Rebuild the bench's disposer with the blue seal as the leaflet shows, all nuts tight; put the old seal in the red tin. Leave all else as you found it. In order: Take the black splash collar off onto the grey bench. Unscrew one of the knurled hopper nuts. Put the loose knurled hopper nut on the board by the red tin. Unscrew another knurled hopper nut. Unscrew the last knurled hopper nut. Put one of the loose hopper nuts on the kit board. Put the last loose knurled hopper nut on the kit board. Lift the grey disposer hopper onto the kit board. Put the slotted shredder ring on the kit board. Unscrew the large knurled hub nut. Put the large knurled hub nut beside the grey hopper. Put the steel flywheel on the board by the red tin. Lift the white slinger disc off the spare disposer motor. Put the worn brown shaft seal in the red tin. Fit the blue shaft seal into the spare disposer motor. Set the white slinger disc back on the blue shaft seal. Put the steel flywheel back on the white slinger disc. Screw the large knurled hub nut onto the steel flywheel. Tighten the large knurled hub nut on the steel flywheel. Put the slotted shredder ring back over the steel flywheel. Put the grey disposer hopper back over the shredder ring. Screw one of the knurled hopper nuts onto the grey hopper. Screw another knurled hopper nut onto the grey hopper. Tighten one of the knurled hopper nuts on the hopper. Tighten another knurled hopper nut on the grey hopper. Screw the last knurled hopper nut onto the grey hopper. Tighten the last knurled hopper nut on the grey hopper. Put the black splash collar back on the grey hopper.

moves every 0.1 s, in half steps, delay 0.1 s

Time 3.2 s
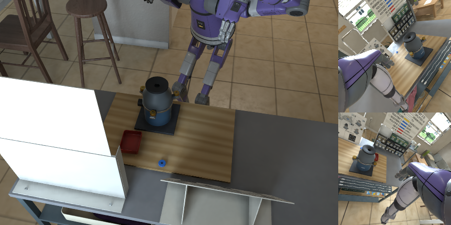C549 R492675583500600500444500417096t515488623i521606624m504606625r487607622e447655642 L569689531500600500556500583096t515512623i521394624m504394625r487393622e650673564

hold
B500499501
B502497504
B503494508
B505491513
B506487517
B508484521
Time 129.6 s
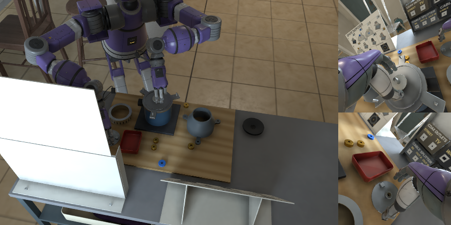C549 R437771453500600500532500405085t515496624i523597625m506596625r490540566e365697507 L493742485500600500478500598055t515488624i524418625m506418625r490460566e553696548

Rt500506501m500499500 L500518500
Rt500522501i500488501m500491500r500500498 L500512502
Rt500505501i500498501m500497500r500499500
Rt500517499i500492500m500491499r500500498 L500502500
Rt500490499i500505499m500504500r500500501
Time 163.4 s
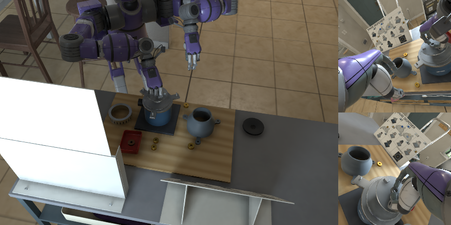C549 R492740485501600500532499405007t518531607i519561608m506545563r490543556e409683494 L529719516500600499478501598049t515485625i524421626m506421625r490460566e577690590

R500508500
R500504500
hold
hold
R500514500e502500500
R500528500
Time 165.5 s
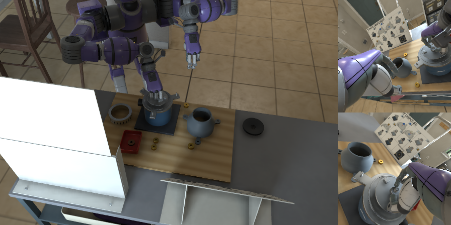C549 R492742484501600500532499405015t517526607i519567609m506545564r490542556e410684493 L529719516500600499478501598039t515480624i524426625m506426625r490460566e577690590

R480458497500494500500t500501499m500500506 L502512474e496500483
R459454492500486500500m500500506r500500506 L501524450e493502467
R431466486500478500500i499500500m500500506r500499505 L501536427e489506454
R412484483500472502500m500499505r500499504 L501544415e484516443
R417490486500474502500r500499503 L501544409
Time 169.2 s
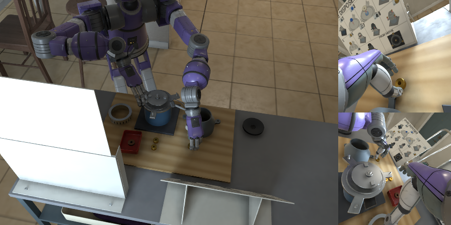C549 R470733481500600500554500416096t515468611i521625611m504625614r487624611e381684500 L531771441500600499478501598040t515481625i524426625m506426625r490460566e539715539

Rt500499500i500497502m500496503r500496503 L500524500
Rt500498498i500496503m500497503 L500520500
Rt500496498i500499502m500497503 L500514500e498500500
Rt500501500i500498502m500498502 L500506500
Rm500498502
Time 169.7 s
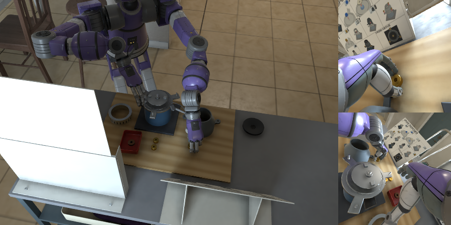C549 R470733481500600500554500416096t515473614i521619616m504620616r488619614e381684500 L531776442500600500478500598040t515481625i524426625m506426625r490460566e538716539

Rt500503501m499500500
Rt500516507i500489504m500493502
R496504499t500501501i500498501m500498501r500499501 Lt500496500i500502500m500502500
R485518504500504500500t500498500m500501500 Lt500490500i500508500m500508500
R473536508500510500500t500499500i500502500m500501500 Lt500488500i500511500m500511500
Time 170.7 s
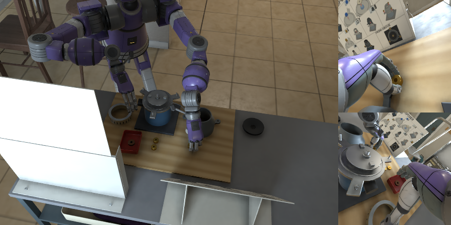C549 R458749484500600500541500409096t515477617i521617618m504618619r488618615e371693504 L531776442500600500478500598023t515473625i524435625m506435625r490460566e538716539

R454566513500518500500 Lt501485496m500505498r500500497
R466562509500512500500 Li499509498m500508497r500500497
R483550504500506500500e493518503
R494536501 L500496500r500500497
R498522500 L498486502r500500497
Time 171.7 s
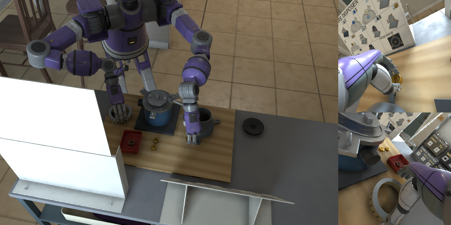C549 R449767486500600500530500405096t515477617i521617618m504618619r488618615e367701506 L526762447500600500478500598021t515471624i524434626m507435625r490459557e547709543

L454428554e530456519
L454428554e522460515
L451428555t502486496r500499499e516460515
L449432555
L447438557
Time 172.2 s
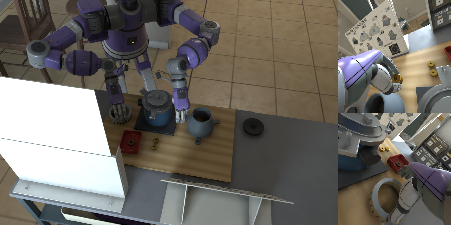C549 R449767486500600500530500405096t515477617i521617618m504618619r488618615e367700506 L512741463500600499478501598021t515471624i524434626m507435625r490457556e553698548

L444448562
L441454568
L439462568e494468499
L439470568e490470497
L454492552e491486495
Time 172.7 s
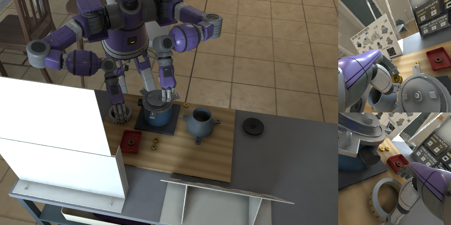C549 R449767486500600500530500405096t515477617i521617618m504618619r488618615e367701506 L498730479500600499478501598021t515471624i524434626m507435625r490457556e553690549

L473514530
L488528512
L495526503
L498516502
hold
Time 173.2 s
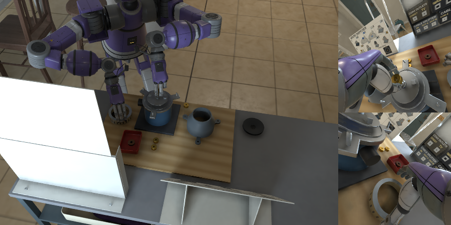C549 R449767486500600500530500405096t515477617i521617618m504618619r488618615e367701506 L493734485500600500478500598021t515471624i524434626m507435625r490457556e553692548

L500500500
hold
hold
L500504500498500500500
L500506502496500497500
L500508502
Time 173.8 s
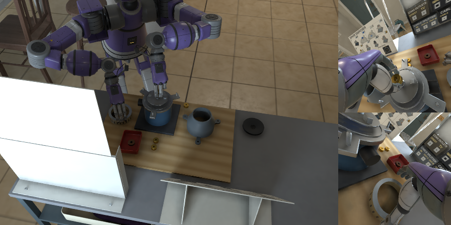C549 R449767486500600500530500405096t515477617i521617618m504618619r488618615e367701506 L493735485501600499478502598021t515471624i524434626m507435625r490457556e553693548

L500508500
L500508500
L500508500
L500508500
L500506500
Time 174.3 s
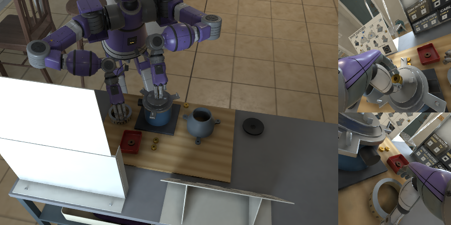C549 R449767486500600500530500405096t515477617i521617618m504618619r488618615e367701506 L493738485501600499478502598021t515471624i524434626m507435625r490457556e553694548

L500504500
hold
L500502500
hold
Lt501490497i499506498m499505498
Lt500497499i500502499m500502499
L497500495t500501500i500499500m500499500
L479500479502500500500t500501500i500499500
L463498462504500503500t501501500i500497500m500497500
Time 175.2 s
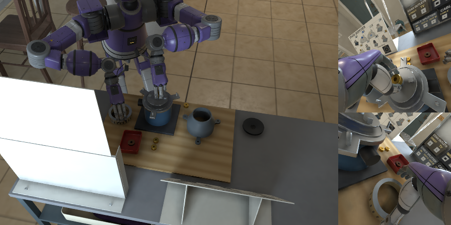C549 R449767486500600500530500405096t515477617i521617618m504618619r488618615e367701506 L493738485501600499478501598025t514474624i524434625m506435625r490457556e551694546

L484498473t502498499i500497500m500497500
L519500497t501500499i500496500m500496500e514494512
L543498508t500502500r500501503
L550498505
L549500495t491499500
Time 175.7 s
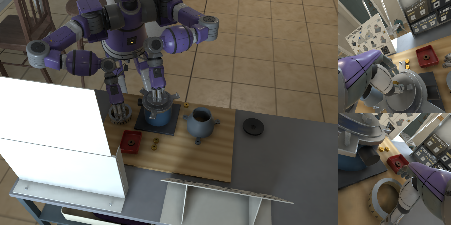C549 R449767486500600500530500405096t515477617i521617618m504618619r488618615e367700506 L493737482500600500478500598037t523482625i524429625m506430625r490458557e553694548

L543502494t489492499
L526502528t493488498
L505500563t499494499r500501501
L481498548t502499500r500501504
L460500508t503501501i500501500r500501505
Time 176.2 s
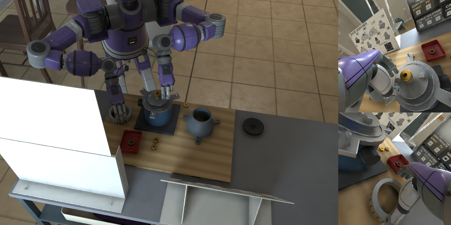C549 R449767486500600500530500405096t515477617i521617618m504618619r488618615e367701506 L500737489500600500478500598031t512475624i524429625m506430625r490459559e558695553

L447502488r500501505e463492464
L437502491e461492464
L441500501i500507499e462494468
L451500505i499506499e467494475
L480502475i500501500m500510498
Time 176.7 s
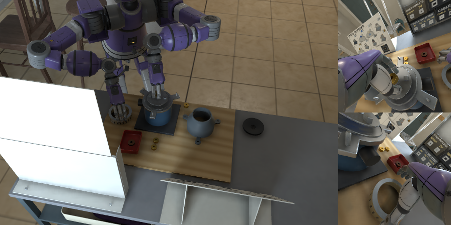C549 R449767486500600500530500405096t515477617i521617618m504618619r488618615e367701506 L487737488500600500478500598036t514477625i524430625m507422627r490460565e549693545

L513500443m500509498
L533502458m500502500
L540500492i500499500m500499500r500500501
L543498508
L548500505
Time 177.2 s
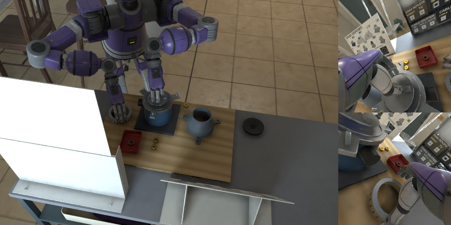C549 R449767486500600500530500405096t515477617i521617618m504618619r488618615e367701506 L491738481500600500478500598032t521478625i524430625m506431625r490460566e551695546

L549500495t491497499
L543500494t489491498
L526500528t493487497e526494526
L504502565t499495499e530494531
L481500548t502500500e505492507
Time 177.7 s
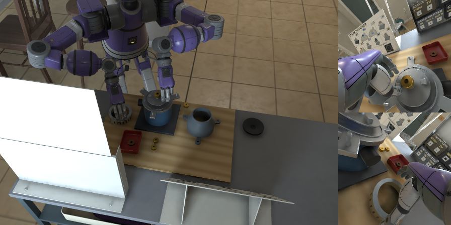C549 R449767486500600500530500405096t515477617i521617618m504618619r488618615e367701506 L500738488500600500478500598030t512475623i524430625m506430625r490460566e559695553

L460500510t503502501
L447500488
L437502491
L441500501i501508499
L451500505i500506499
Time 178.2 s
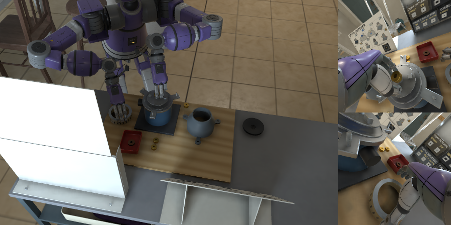C549 R449767486500600500530500405096t515477617i521617618m504618619r488618615e367701505 L488738487500600500478500597037t515477624i524429625m506421627r490460566e551693546

L480502473i500501500m500510498
L513502443m500510498
L530502460m500502500
L537500493e525496520
L543498508m500498501
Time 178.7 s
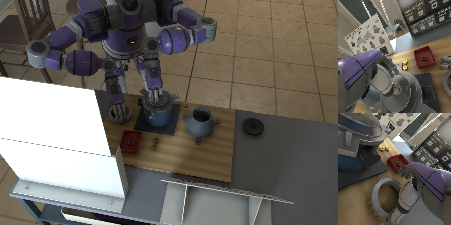C549 R449767486500600500530500405096t515477617i521617618m504618619r488618615e367701506 L489738480500600501478499598031t516477624i524430625m506431625r490460566e550694545

L548498503
L550500493t492497500m500499500
L543502494t490491499
L526502528t494487499
L504500565t499494499
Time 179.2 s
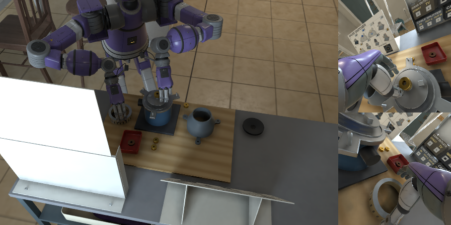C549 R449767486500600500530500405096t515477617i521617618m504618619r488618615e367701506 L500738482500600500478500598033t513478625i524430625m506430625r490460566e557695552

L479498547t502499500
L460500508t503502500
L449502488e461490464
L437502491i501501500
L437500501i501507499
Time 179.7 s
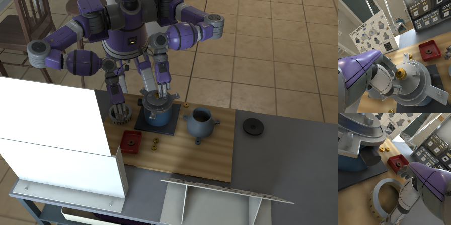C549 R449767486500600500530500405096t515477617i521617618m504618619r488618615e367701505 L492738487500600500477500597036t515477624i524426626m506425626r490460566e553694548

L449500504i500506499
L482502473i500501500m500510498
L513502443m500509498
L530502460m500502499
L537500495m500499500e525496520
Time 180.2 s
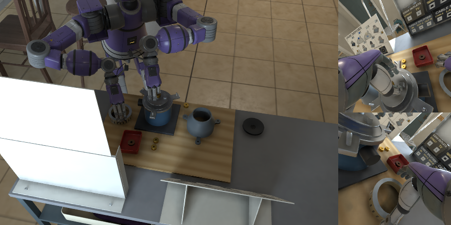C549 R449767486500600500530500405096t515477617i521617618m504618619r488618615e367701506 L488738480500600501478499598031t515477624i524430625m506431625r490460566e548695544

L543498508
L548498505
L549500495t491497500
L543502494t489491499
L524502528t493487498
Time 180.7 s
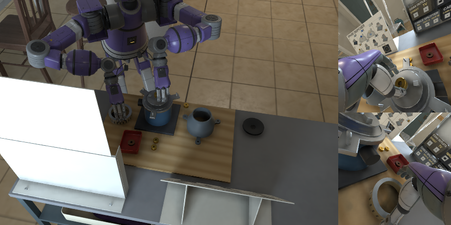C549 R449767486500600500530500405096t515477617i521617618m504618619r488618615e367701506 L498738481500600500478500598038t515483625i524430625m506430625r490460566e555695550

L503500563t499495499
L481498548t502500500
L460500510t503502501e479494479
L447502490e463490464
L437502491e461494464
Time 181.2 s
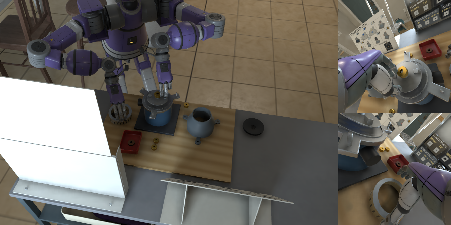C549 R449767486500600500530500405096t515477617i521617618m504618619r488618615e367701506 L496738489500600500477500597034t514476624i523425626m506430625r490460566e555694550

L441500501t501500500i501507499e462496468
L449500504i500506499e469496475
L482502473i500501500m500510498
L515502444m500509498
L532502460m500502500
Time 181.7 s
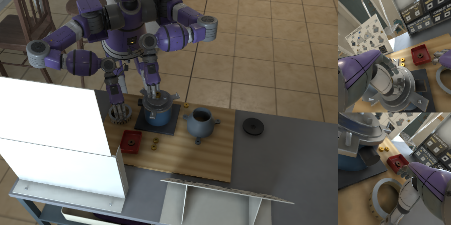C549 R449767486500600500530500405096t515477617i521617618m504618619r488618615e367701506 L486738484500600500478500598031t515476625i524431625m506430625r490460566e547694544

L537500493m500499501
L543498508
L548500505
L549500495t490497499m500499500
L543500494t489491499e523494522
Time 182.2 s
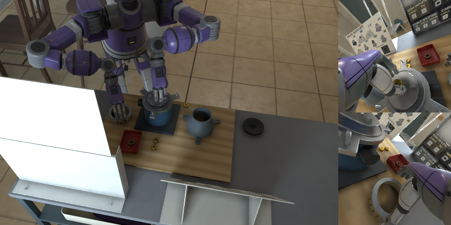C549 R448767486500600500530500405096t515477617i521617618m504618619r488618615e367701506 L495738482500600500478500598041t522486625i524430625m506430626r490460566e554695549

L524502528t493487498
L506502566t499495499
L500498553t502500500
L501498520
Lt502502501
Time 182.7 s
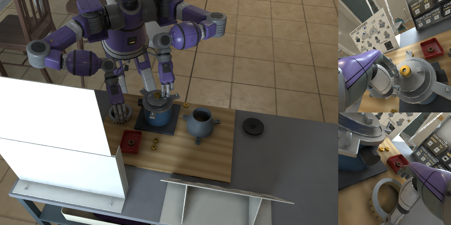C549 R449767486500600500530500405096t515477617i521617618m504618619r488618615e367701506 L500738490500600500478500598030t513475624i524430625m506429626r490460566e560695555

hold
hold
L500500502
L488500496
L469500489
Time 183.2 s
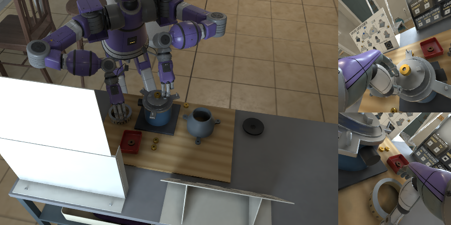C549 R449767486500600500530500405096t515477617i521617618m504618619r488618615e367701506 L499738490500600500478500598032t514477625i524430625m506429626r490460566e559695554

L453500487
L443500491
L437502499e461492466
L445502506i500507499
L465500491m501509498
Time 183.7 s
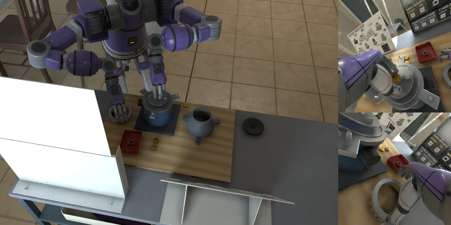C549 R449767486500600500530500405096t515477617i521617618m504618619r488618615e367701506 L487738488500600500478500598036t515477625i524430625m506422627r490460566e550693545

L499500455i499500500m500511498
L524502447i500499500m500505499
L536502477m499500500
L540498504m500498500
L545498509
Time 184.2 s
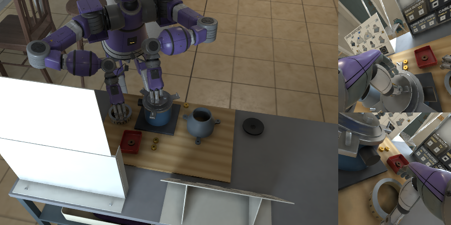C549 R449767486500600500530500405096t515477617i521617618m504618619r488618615e367701506 L491738481500600500478500598033t520478625i524430625m506431625r490460566e550695546

L550500501t494499499e530498527
L548502491t490494498e523496522
L535502507t491488498
L515502551t497489498
L493500562t501498500
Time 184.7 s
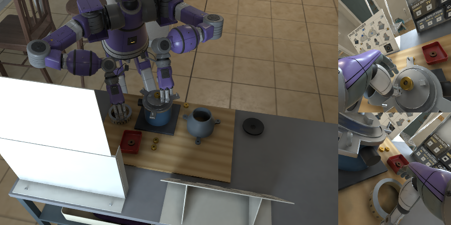C549 R449767486500600500530500405096t515477617i521617618m504618619r488618615e367701506 L500739483500600500478500598032t512476624i524430625m506430625r490460566e558695553

L470498528t503501501
L454500497t503503501
L443502487
L436502496i501505499e457490463
L441500505i500508499
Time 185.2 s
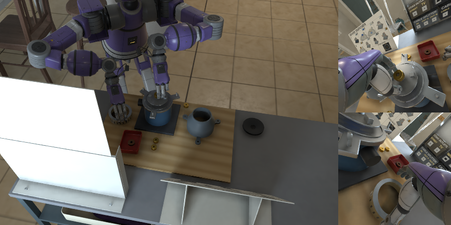C549 R449767486500600500530500405096t515477617i521617618m504618619r488618615e367701505 L490738487500600500477500597037t515477624i524428625m506422627r490460566e552694547

L463500490i500503500m500508499
L499500453i500500501m500510498
L524502447i500499500
L535502479m500500499
L540500504m500499500
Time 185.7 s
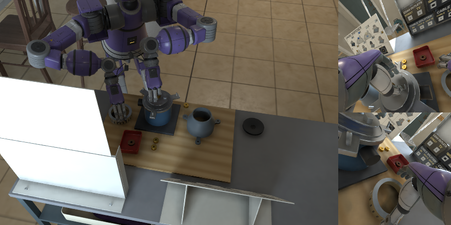C549 R449767486500600500530500405096t515477617i521617618m504618619r488618615e367701506 L490739480500600501478499598032t516477624i524430625m507431625r490460566e549695545

L545498507
L549500499t494498500e532500527
L548500491t490494499e521496519
L538500506t489487498e523498522
L518500541t494487498e528498528
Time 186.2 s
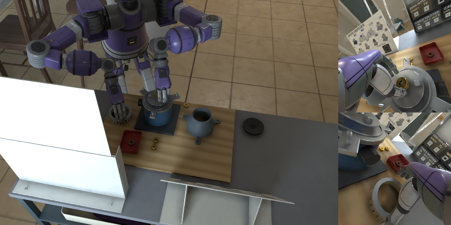C549 R449767486500600500530500405096t515477617i521617618m504618619r488618615e367701506 L500739482500600500478500598033t513478624i524430625m506430625r490460566e556695551

L494500552t500497499
L470500522t503501500
L454502495t503503501
L445502488t502502501
L442500495
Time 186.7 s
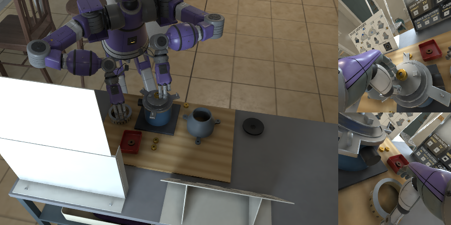C549 R449767486500600500530500405096t515477617i521617618m504618619r488618615e367701506 L494739487500600500478500598033t514476624i524427626m506430625r490460566e553695548

L447500504i500503500
L467500493
L497500463m500505499e485492490
L520500459m500502500e500496500
L535500485m499500500e516500513
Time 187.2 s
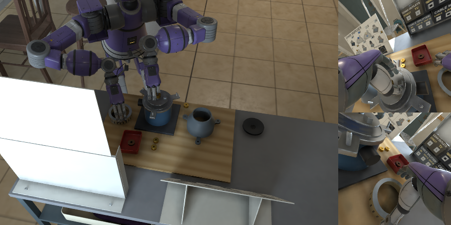C549 R449767486500600500530500405096t515477617i521617618m504618619r488618615e367701506 L487739481500600501478500598032t515477625i524430625m507431625r490460566e548694544

L542500506m500499500
L545498507
L547500499
L548500491
L542490500t484495499
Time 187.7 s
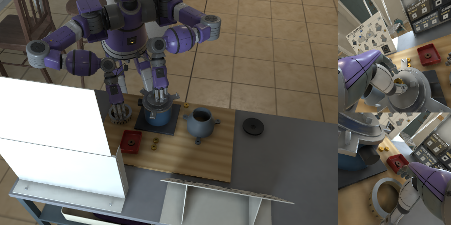C549 R448767486500600500530500405096t515477617i521617618m504618619r488618615e367701506 L495738482499600500479500598038t531482625i524430625m507430625r490460566e554695549

L536470519t477490499
L520464525t480485498
L502482516t496495499
Lt503500500
Lt505502501
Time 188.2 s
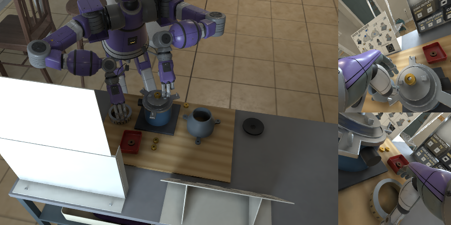C549 R449767486500600500530500405096t515477617i521617618m504618619r488618615e367701506 L500733485500600500478500598029t510474624i524430625m507430625r490460566e557692552

hold
Lt502502501i500498501m500501500
Lt501509502i499489502m499508496
Lt500521501i496477501m498519479
Lt500529499i495471498m499525461
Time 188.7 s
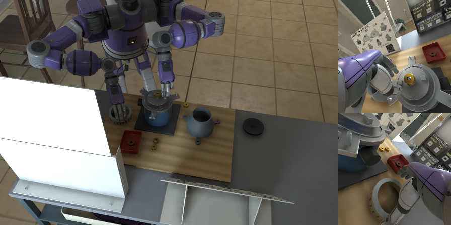C549 R449767486500600500530500405096t515477617i521617618m504618619r488618615e367701506 L500733485500600500478500598038t515482626i523423627m506435622r490460566e557692552

Lt500527497i494476496m501516459
Li495487497m501505476
Lm501502491
Lm500501495
hold
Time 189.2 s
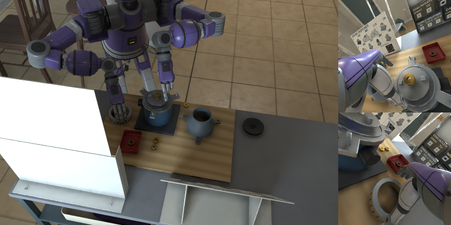C549 R449767486500600500530500405096t515477617i521617618m504618619r488618615e367701506 L500733485500600500478500598072t515512623i516394624m506457578r490460566e557692552

R492492497500498500500 L498498500501502494500t500495501i499505501
R481480489500494500500 L494496499500504484500t500489502i499511502
R461474478500488500500 L488494498502506476500t500485501i500512501
R439478465500482500500 L484494498503510468500t500487500i500513500
R426482457500478500500 L482494499501510464500t500490500i500511500e458466471
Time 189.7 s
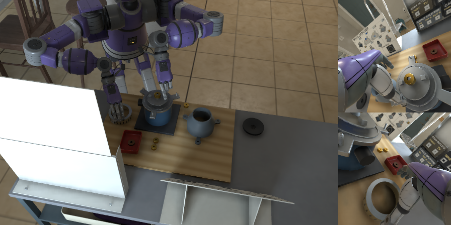C549 R443763483500600500537500407096t515477617i521617618m504618619r488618615e357700514 L499732485513599501482501598052t515499625i515407625m506457575r490460566e552689548

R422484456500476500500 L482494499502510462500t500490500i500512500e454464471
R435486464500478500500e467502542 L484494500503510464500t500487500i500512500e453470475
R448488470500484500500e471504544 L484494500503510464500t501486499i501512499m500500499r500500499
R467490479498490498500e483508530 L486496500503510464500t500501500i500501500m500499500r499500500
Re494504513 L484494500501510464500t500501500i500501500r500500501
